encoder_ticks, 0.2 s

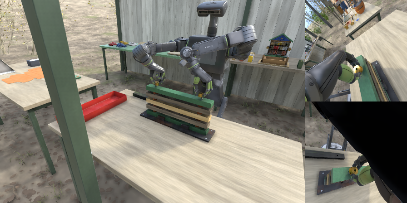R joints 90 20 -80 52 120 -112 -105, 508 -133 1028, -2 0 -100, -83 55 2, 19, tips 15 30 123, 24 64 125, 5 62 125, -10 40 58, -21 39 53. L joints 114 13 -119 80 102 -106 154, 507 150 1027, 0 0 -100, 12 -99 0, 20, tips 15 -30 124, 23 -64 125, 6 -65 126, -9 -41 58, -22 -41 52. Torso joints 427. Base. Camera 1325 435 1399, -72 -53 -45, -59 81 0
3066,2279,1142,2638,3410,773,848,19,15,30,123,24,64,125,5,62,125,-10,40,58,-21,39,53,3342,2193,691,2958,3208,844,3804,20,15,-30,124,23,-64,125,6,-65,126,-9,-41,58,-22,-41,52,427,0,0,2048

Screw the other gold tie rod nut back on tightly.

3066,2285,1143,2632,3405,765,837,4,17,46,118,22,54,122,6,54,121,-10,41,56,-21,40,52,3343,2205,688,2966,3202,845,3800,4,16,-46,119,22,-58,123,6,-56,123,-10,-41,57,-21,-41,52,427,0,0,2048
